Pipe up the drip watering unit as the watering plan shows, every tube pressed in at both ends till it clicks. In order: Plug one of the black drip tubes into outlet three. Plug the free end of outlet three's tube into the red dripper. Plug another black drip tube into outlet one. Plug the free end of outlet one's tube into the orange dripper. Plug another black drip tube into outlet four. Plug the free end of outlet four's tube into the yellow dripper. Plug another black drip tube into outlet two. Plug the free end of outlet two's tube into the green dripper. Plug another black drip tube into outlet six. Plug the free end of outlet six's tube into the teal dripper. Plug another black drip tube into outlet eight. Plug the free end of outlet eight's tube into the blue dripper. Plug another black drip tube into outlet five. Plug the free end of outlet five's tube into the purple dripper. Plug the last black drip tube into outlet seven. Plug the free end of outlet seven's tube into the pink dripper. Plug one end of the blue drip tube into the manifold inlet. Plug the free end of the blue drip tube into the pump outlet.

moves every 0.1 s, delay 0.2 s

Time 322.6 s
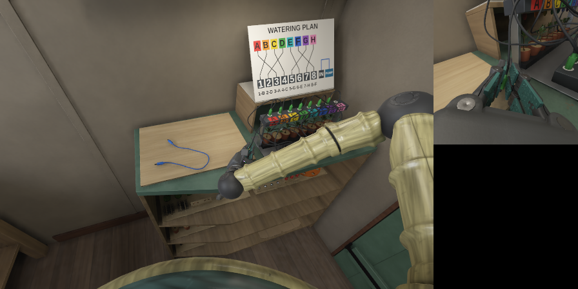C545 R534650395537520591582539458010e611570344

R504470485501500498500
R511460479500499497500e514468489
R517457476501499497500
R524457475501499496500
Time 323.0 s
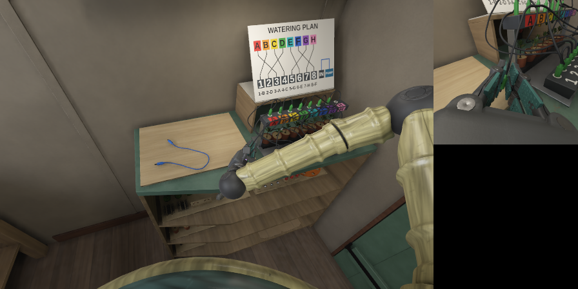C545 R536640390536519591584537459010e615562341

R528459476501499495500
R532459478501499496500e532463469
R535462481501499496500e534463464
R540466489501499495500e538467458
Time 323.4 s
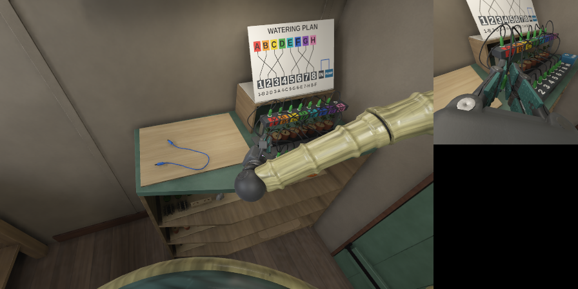C545 R550620378535515593587532462010e628546329

R546471498501499495500e541471452
R550479508501499495500e540478451
R551486515501499495500e539485451
R550490520501499496500e535491453
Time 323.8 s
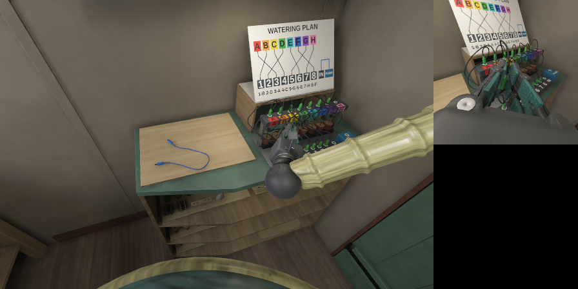C545 R568609378534512593589526464010e645534309

R550491521500498496500e532494453
R550492521500498496500e529497456
R550492521500498496500e525500459
R550493522500498496500e522502461
